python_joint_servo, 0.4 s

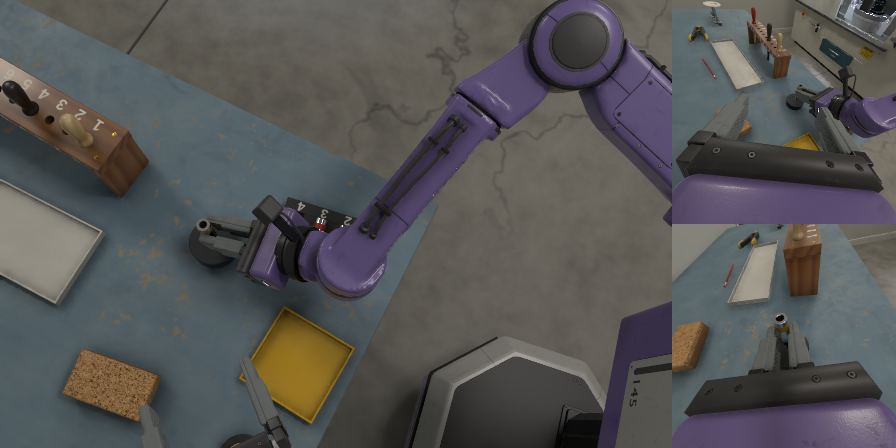R joints 109 28 57 101 9 70 87, 670 -101 925, 91 -2 -42, -3 -100 -1, 17. L joints 155 41 29 117 22 -3 106, 575 95 1082, 65 -65 -40, -71 -70 -2, 94. Torso joints 663. Camera 444 73 1700, 9 -29 -95, -95 -32 0
right.servo_j([1.905, 0.493, 0.998, 1.771, 0.153, 1.226, 1.527])
right.gripper.move(0.017)
left.servo_j([2.713, 0.710, 0.499, 2.040, 0.378, -0.053, 1.854])
left.gripper.move(0.094)
torso.move(0.663)

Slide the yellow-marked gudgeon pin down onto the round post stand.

right.servo_j([1.885, 0.487, 0.989, 1.766, 0.128, 1.229, 1.547])
right.gripper.move(0.000)
left.servo_j([2.714, 0.710, 0.499, 2.041, 0.378, -0.052, 1.854])
